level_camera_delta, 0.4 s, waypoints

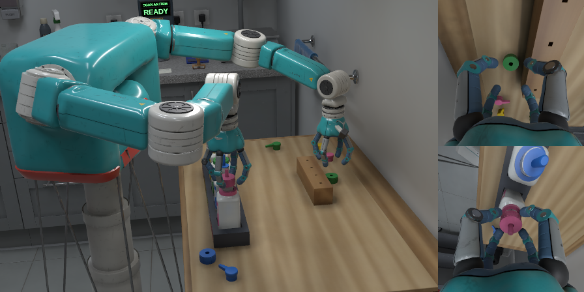R -7 560 1163, 1 100 0, 93 0 -38, 44, tips 0 -29 123, 29 0 123, 0 29 123, -29 0 123. L 287 645 1439, 0 100 0, -60 0 -80, 60, tips 0 37 123, 36 0 123, 0 -37 123, -37 0 123. Base. Camera 730, -2 38 92, 100 5 0

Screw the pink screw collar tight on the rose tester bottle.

R500500500499391500495t500504501i494500500m500495500r504500501 L500499499501500501499t500500500i501500500m500500500r500500500 B500500500
